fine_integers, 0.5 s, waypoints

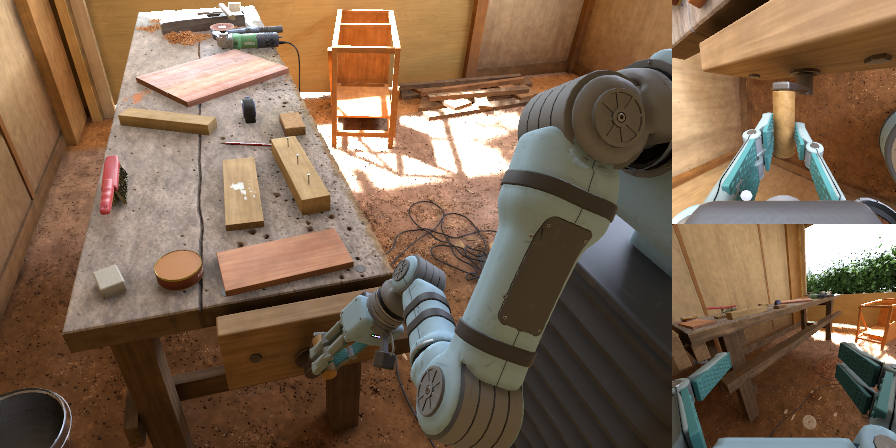R 354 -297 830, 76 64 -7, 63 -77 -11, 120. L 184 432 770, 17 55 -82, 0 -83 -56, 26. Camera -325 556 1449, 77 -21 -60, -25 -97 0
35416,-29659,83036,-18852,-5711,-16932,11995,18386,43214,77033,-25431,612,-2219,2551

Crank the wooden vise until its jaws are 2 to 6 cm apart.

35487,-29537,83056,-18874,-5722,-16924,11999,18356,52432,72133,-25245,639,-2150,1569
